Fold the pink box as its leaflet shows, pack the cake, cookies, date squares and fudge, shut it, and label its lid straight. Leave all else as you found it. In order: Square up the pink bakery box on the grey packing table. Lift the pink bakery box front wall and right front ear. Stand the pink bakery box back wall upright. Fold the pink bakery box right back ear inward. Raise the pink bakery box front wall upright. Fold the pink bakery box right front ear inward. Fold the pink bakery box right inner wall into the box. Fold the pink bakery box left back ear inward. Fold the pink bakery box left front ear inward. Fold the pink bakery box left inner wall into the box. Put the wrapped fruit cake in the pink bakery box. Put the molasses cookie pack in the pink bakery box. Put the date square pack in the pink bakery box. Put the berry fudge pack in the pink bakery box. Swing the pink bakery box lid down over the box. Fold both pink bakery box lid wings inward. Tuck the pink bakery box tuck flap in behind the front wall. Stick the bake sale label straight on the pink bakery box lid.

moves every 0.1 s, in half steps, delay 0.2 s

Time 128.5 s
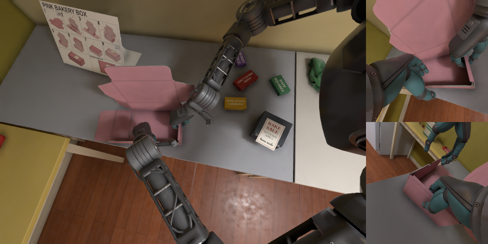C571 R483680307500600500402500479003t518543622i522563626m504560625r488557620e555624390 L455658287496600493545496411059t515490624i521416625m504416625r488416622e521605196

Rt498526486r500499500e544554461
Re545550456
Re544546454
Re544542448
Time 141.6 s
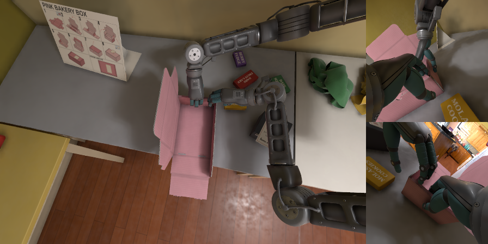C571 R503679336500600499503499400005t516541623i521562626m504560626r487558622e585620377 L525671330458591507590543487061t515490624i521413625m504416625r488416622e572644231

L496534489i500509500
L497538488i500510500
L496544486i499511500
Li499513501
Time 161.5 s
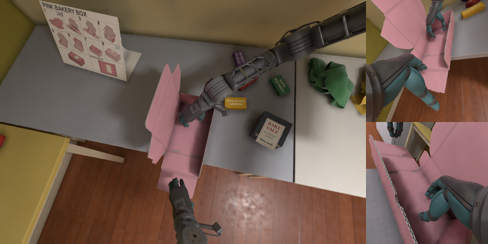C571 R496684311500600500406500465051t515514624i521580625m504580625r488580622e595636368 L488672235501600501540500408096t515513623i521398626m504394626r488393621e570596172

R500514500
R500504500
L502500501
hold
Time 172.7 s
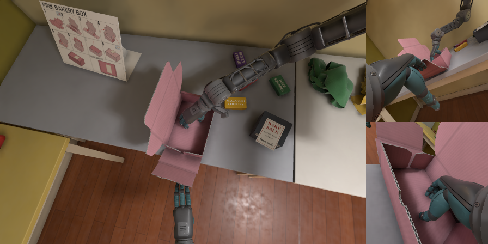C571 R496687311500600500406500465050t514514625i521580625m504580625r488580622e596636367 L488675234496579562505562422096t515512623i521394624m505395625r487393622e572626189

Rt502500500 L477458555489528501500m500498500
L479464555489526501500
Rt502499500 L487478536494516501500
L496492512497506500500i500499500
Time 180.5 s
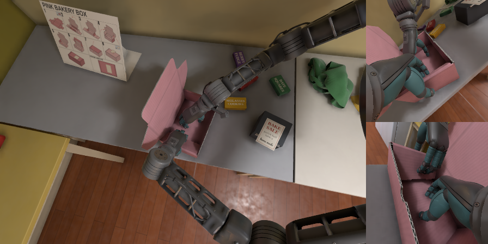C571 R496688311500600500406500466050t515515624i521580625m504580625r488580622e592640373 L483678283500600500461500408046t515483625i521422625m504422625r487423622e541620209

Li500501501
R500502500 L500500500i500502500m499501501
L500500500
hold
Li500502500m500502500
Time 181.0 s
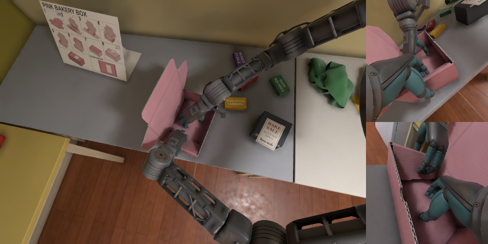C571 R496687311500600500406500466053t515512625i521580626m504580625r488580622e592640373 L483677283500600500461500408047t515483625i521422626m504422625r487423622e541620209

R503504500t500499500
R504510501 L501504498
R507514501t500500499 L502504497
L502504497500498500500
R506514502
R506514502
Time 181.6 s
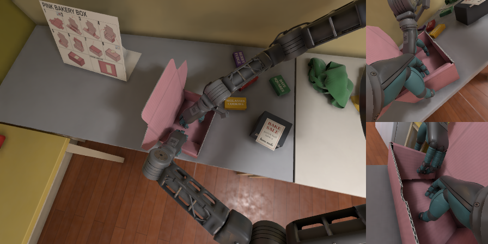C571 R496688311500600500406500466052t515513624i521580626m504580625r488580622e592640372 L483678283500600500461500408046t515483625i521423626m504423626r487423622e541620209

hold
Ri500499500 Lt500495500r500505500
Rt500500501 L501506496
Ri501499500 L499510492500502500500t500495500r500505500
Rt500501501 L499514492t500496500r500501500
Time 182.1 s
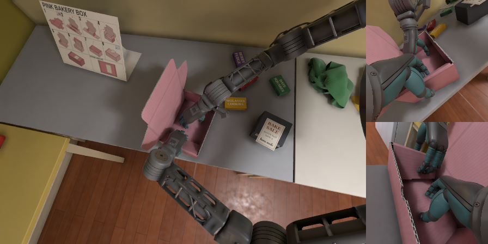C571 R496688311500600500406500466052t515513624i521580626m504580625r488580622e593641373 L483678283500600500462500408042t515480625i521423626m504423626r487426622e541620209

L499512492t500496500
L499508494t500496500
L499504494t500496500
Ri500499499 L499502494t500496500
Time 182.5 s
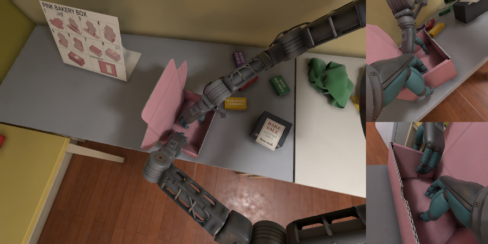C571 R496688311500600500406500466051t515514624i522580626m504580625r488580622e592640373 L482680281500600501461500408038t515476625i521424626m504424626r487426622e542620209

L499500494t499496500
L499500494t499496500
Ri499501500 L498500493t500496500
L499500492t500496500
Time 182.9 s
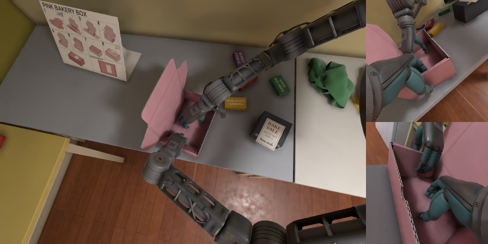C571 R496688311501600500406501466050t515514625i522579625m504580625r488580622e592640372 L482680280500600500461500408033t515471625i521423626m504423626r487425622e542620209

Ri500501501 L498498493501500498500t500496500
L498498493515500494500t500496500
L499498492527500488500t500496500
L497498490531500486500t500496500
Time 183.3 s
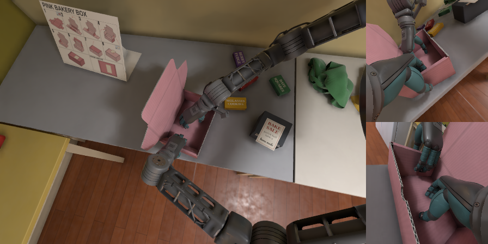C571 R496688311501600500406501466051t515514625i521580625m504580625r488580622e592640372 L481680279502600505461505408029t515467625i521423626m504423626r487425622e542621209

L496498492534500486500t500496500r500501499
L497498490534500486500t500496500
L499498492534498486500t500496500
L498500493534498486500t500498500r500501500
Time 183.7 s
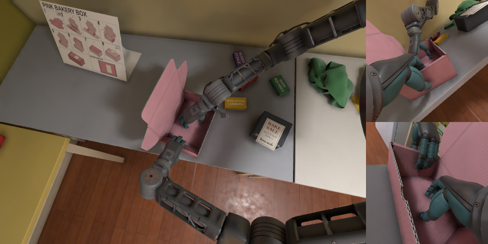C571 R496688311500600500406500466051t515514625i521580626m504580625r488580622e592640373 L481680279511596526462528412025t515463625i521423626m504423626r487424622e543623211

L498500493530500488500t501488495i500508499m500505499r501502500
Rt500499500 L498500496516500492500t503476489i499515497m501509498r501504499
L501500498501500498500t504468482i499520495m501512496r501506499
L502496504486500504500t504471485r500506499
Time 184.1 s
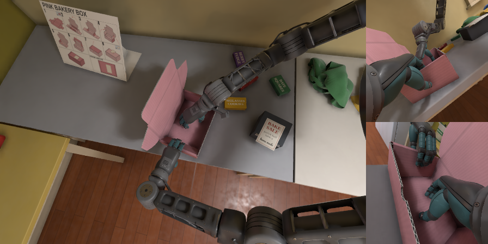C571 R496688311500600500406500466051t515514625i521580626m504580625r488580622e592640373 L481680278520586547467551421019t515459624i521426625m504425626r488424622e542625217

L503496505474500510500i500517496
L503496505469500514500r500505499
L503498505468500515500t504471485m500508498r500505499e501484470
Ri500500499 L505502507468500515500
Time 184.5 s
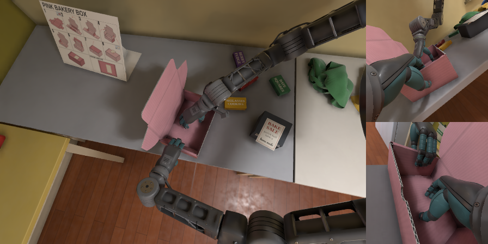C571 R496688311500600500406500466051t515514624i521579626m504580625r488580622e593640373 L481679278514594532463535414016t515458623i521428625m504428624r488427621e543624212

L505504507466500514500
L505506507466498514500
Rt501500500i500501500 L503508505470498512500
L503510502481500508500t503470484i499514497m500505500
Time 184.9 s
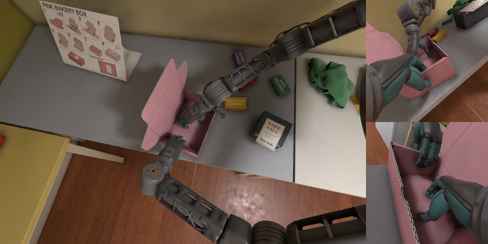C571 R496688311501600500406500466051t515513624i521579625m504580625r488580622e592640372 L481678279503600509461509408015t516459624i522429624m504429623r488429621e542620208

Ri500500501 L502510501490500503500
L501510498
Rm499500501
L501510498501500498500
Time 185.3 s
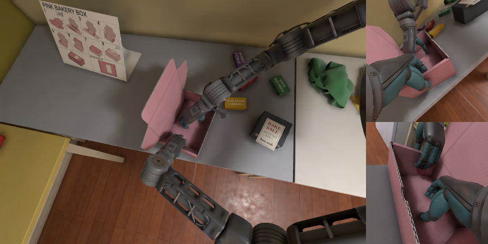C571 R496688311501600500406500466052t515513624i521580625m504580625r488580622e592640372 L481678279500600501461501408015t516459624i521430624m504429624r488430620e542620208

Rt501501501 L501510496511500493500
L499510494521498489500
L499510494527498488500
L499508494527500488500
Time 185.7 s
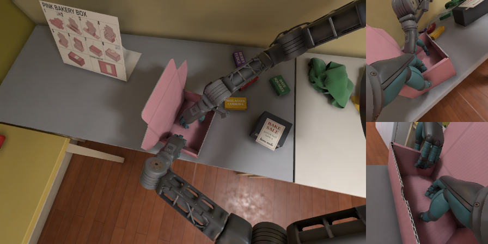C571 R496688311500600500406500466051t515513624i521579626m504580625r488580622e593640373 L481678279503600508461508408015t516459624i521429624m504429624r488429621e542620208

Rt502501500 L499508494528500487500
Rm501500500 L501506496530500488500
L501504496530500488500i499517496m500508498r500505499
R506514502500500500500 L500504497531500486500t503473486m500509497
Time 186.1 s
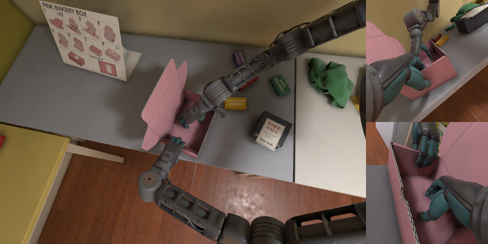C571 R496688311500600500406500466051t515513625i521579626m504580625r488580622e592640373 L481679278513594531463534414015t515457623i521428625m504427625r487427621e543624212

L500502497531498486500
L500500497528498487500
L500498500519500492500t504475488r501507498
L500496503506500499500
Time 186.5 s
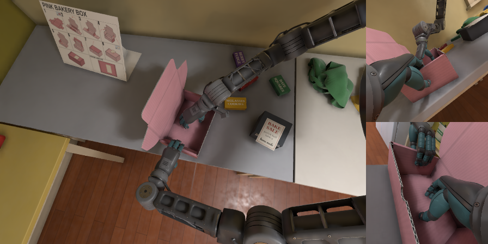C571 R496688311500600500406500465051t515514624i521580626m504580625r488580622e592640373 L481680277520586548467552421013t515455622i521427626m504427626r487426622e542625217

L502496504491500505500
Rm499500499 L503496505481500508500
L505498507476498511500e507496462
Ri500501500m499500500 L505498507473498512500e506490464
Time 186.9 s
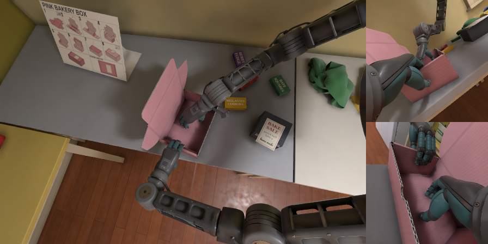C571 R496688311500600500406500465051t515513624i521580626m504580625r488580622e593640373 L481679278519587545466549420013t515456623i521428625m504428625r487427621e541625218

Rt502502500 L505500507473500512500e503490474
Rm500500501 L505502507473500512500e499490482
L505504507470500512500t503474486i500514496m500505499
Rm501500500 L505506507470498512500
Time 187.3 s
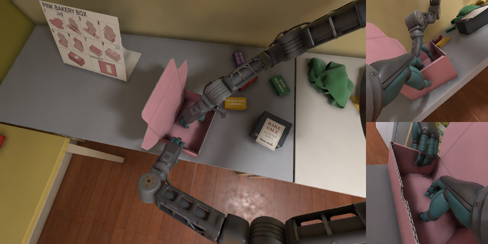C571 R496688311500600500406500465051t515513624i521579625m503580625r488580622e593640373 L481679278511596526462528412012t516457623i521430625m504429624r488429621e542623211

L505508507470498512500t503471485i499514496m500506499
Rt502503500 L503508505473500512500
L503510502482500506500
Lt503469483m500504499r500502500
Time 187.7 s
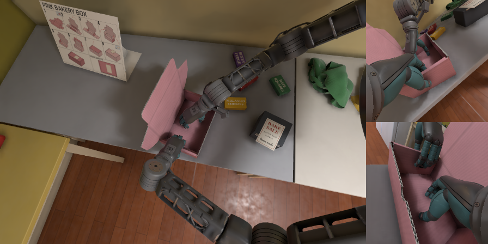C571 R496688311500600500406500465051t515513624i521579625m504580625r488580622e593640373 L481678279501600503461503408012t516458624i521432624m504431624r488431620e541619208

R504514501
hold
L501510498501500498500
L501510496512500494500
L499510494521500489500
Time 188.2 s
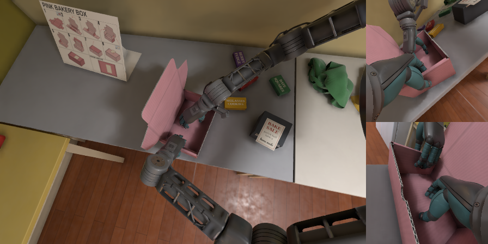C571 R496688311500600500406500465051t515513624i521580625m504580625r488580622e593640373 L481678279500600501461501408012t516458624i521432624m504431624r488431620e541619208

Rt502503501i500501500 L499510494527498488500
L499508494528498487500
Rt502504501 L501508496528500487500
L501506496530500488500t504471485i500515496m501507498r500504499
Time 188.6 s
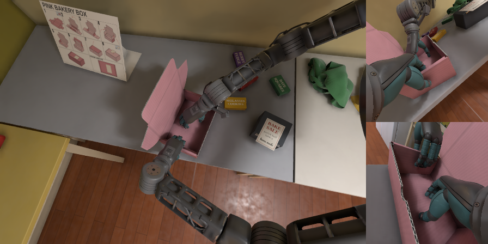C571 R496688311500600500406500465051t515513624i521579625m504580625r488580622e593640373 L481678279506599516461517409012t515457623i521431624m504430624r488430621e542621209

Rt502504500 L501504496531500486500
Ri500499500 L500504497531500486500t504473486r500505499
L501502498531500486500
L501500498530500488500t503476487r500506498
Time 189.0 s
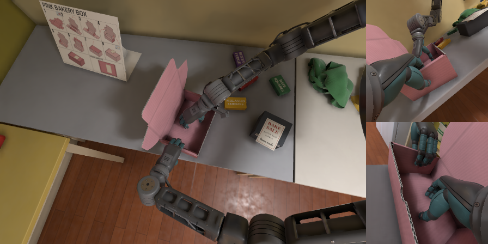C571 R496687311501600500406501465052t515513625i521580625m504580625r488580622e592640373 L481679278515592536464539415010t515455623i521430625m504429625r487429621e542624213

Rt502504499 L502498501519500492500
L502498501507500498500
L502496504492500504500
L503496505483500509500
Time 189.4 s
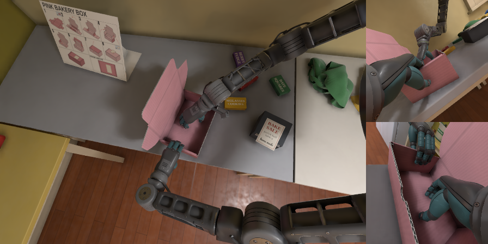C571 R496688311501600500406501465051t515513624i521580625m504580625r488580622e592640373 L481679278522584550467554423009t515455623i521431624m504431625r487430621e541625219

L505498507479500511500e509492466
Rm499500500 L505500507477500510500
Rt502505500 L505500507474500510500
L505502509473500512500t504474487m500504499
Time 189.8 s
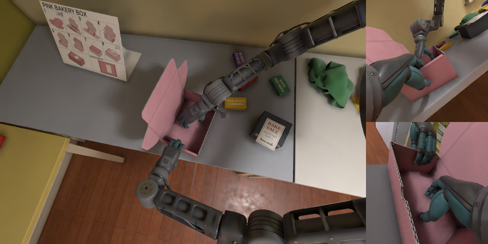C571 R496688311500600500406500465052t515513624i521580625m504580625r488580622e593640373 L481679278516591538464541416008t515455622i521433624m504432624r487431621e542624214

L505504509472500513500t504474486i500512497
Rm500501501 L507504508470498512500
L507506508470498512500
Rt502506501 L505506507473500512500
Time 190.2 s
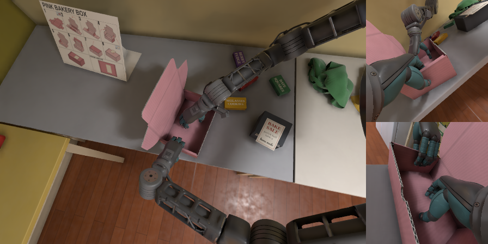C571 R496688311500600500406500465052t515513624i521580625m504579625r488580622e593640373 L481679278506599516461517409007t516455623i521434624m504433624r487432620e542621208

L505506507483500505500t503473486r500502500
L505508504494500501500
Rt503506500m501501500
hold
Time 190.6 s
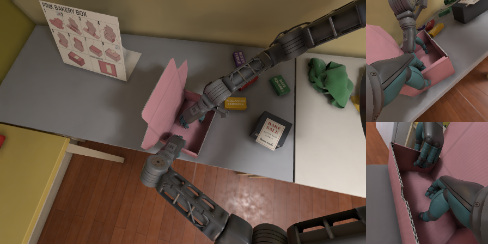C571 R496687311500600500406500465051t515513625i521579625m504580625r488580622e593640373 L481678279500600501461501408007t516455623i522434624m504433624r487433620e541619208

R506514499500498500500 L506508502498498499500
R507510501500492500500 L514508498498492499500
R508508499499488502500 L522508495498488499500
R510508497499486502500 L530510491498486499500
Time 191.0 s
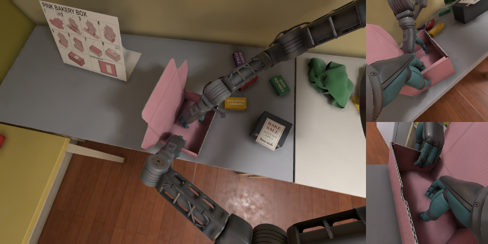C571 R496687311501600500407501463050t516515625i521579625m504580625r488580622e592640373 L481678278500600500463500407007t515455623i522434624m504433624r487433620e542619207

R508508499502484501500t501504499 L529510490498484499500
R508508499502484501500t500503499 L529508490498484499500
R508508499500484500500 L529508490498484499500
R508508499500484500500t498501500i500501500m499501500 L529510490498484499500e520492465
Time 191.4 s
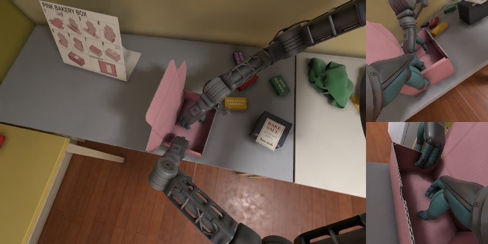C571 R498687311500600500412500453047t518517624i521579625m505580625r488580622e592639375 L486678277500600500474500403007t515455623i522434624m504432624r487432620e547619200

R506508499500486500500t498499500i500502500 L527508491498486499500t505472485i499512497m500505499r501504499
R504508501500492500500t497498500 L519508492498492499500
hold
Rt496499501i500502501
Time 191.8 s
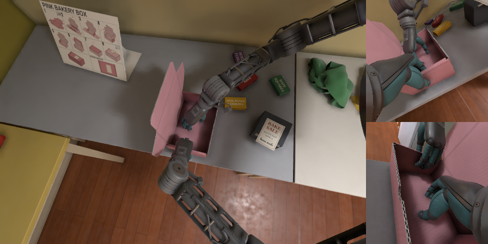C571 R499688310500600500417500445048t517516624i521579625m504580625r488580622e591639377 L491678276499600500483500401006t514454623i521434624m504432624r487431620e550618194

Rt496498501
R502498504500502500500m500500501 Lt505476488i500510497m500504499r500504499
R504462508500512500500t495497500 Lt504482492i500506499m500502500r500503500
R504422508500524500500t498498500i500500499m500499500 Lt503486494i500504499m499501500r500502500
R506408502500530503500t501499499i500499499 Lt503489496i500502500m499500501
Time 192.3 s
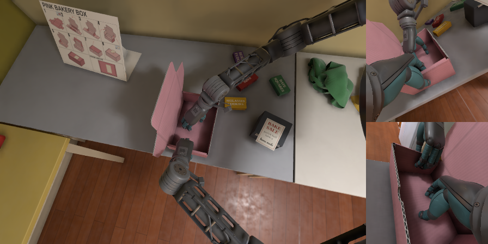C571 R499687311501600500416501446051t514515625i521581626m504580626r488580622e592639377 L491678276500600501483500401007t515455623i521434624m504432624r487431620e550618194

R511420493499530507500t502500500 Lt503491497i500501500m500499501
R518444481499530512500 Lt502493497i500501500r500501500
R522466469499530514500t501500500 L502508497t502494498i500500501
R525482461499530517500 Lt502495498
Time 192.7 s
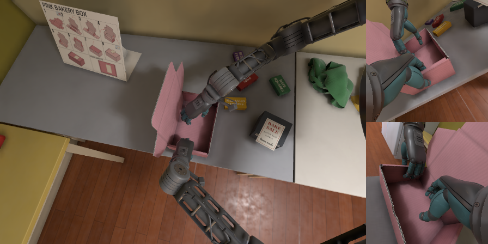C571 R500670311498600500407498463051t514514624i521580625m504579625r488580622e592639377 L491678276500600500483500401008t515455623i522433624m503431625r487431621e550618194

R524486460499528520500e518520471
R526490457499528520500e518518468 Lt502496499
R525492459498528519500 Li500501499
R526492457498528519500
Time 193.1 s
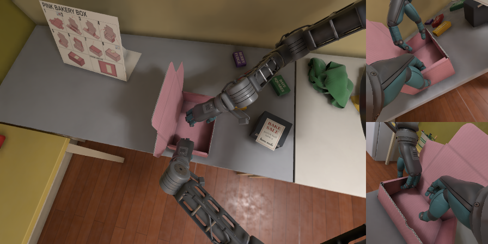C571 R504664303485599501402485485051t515514624i521580625m504579625r488580622e596643371 L491679276500600500483500401009t515455623i522432626m504430626r487430621e550618194

R525492459499528520500 Lt502495499m500501500
R524492453499528520500e501502457 Lr500501500
R523496449499526520500e483490464
R512504443500520516500e467480464
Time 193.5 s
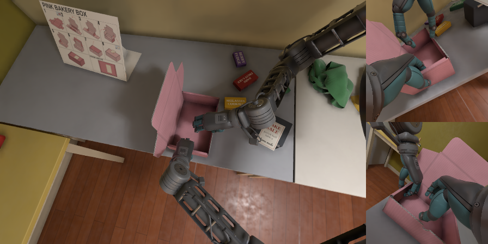C571 R509662294471596504405471506051t515514624i521580625m504579625r488580622e600647362 L491679276500600500483500401009t515455624i522432625m504430626r487430621e550618194

R503514438500514510500e458470459 Li500502500
R494520439e454464461
R490522449e458466469
R492514471e475480483
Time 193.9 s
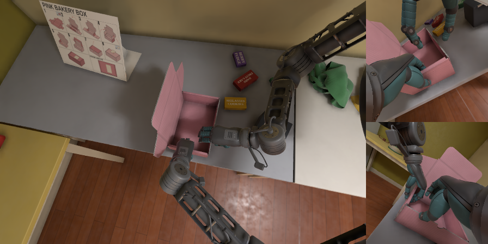C571 R511663282461592510411460521051t515514624i521580625m504579625r488580622e594643353 L491679276500600500483500401009t515455624i522432625m504430626r487430621e550618194

Re494492495
Lm500502499
hold
Lt502492497i499503499m500503499r501502500
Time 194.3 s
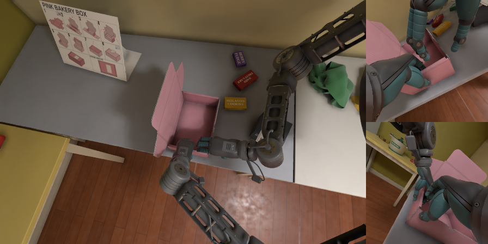C571 R510666275461591510411459522051t515514624i521580625m504579625r488580622e588638349 L491679276500600500483500401009t515455624i522432625m504430626r487430621e550618194

R501504498e494496501 Lt503482492i499509498m500505499r501504499
R501508496e490492503 Lt504471485i499516495m500509497r501505499
R501510496e489492501 Lt505471484
R501508496e490492503 Lr500505499
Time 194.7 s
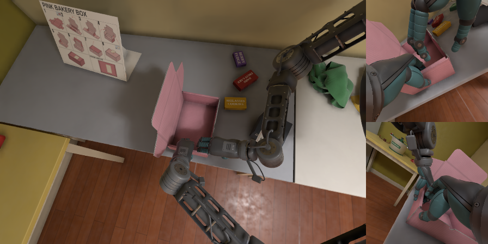C571 R510666275461592510411460522051t515514624i521580625m504579625r488580622e588637349 L491679276500600500483500401007t515454624i521433625m504431625r488430621e550618194

R501508496 Lt504474486i499515495r500505499
R498506496 Lt504475486
R500506497 L501504498500498500500
hold
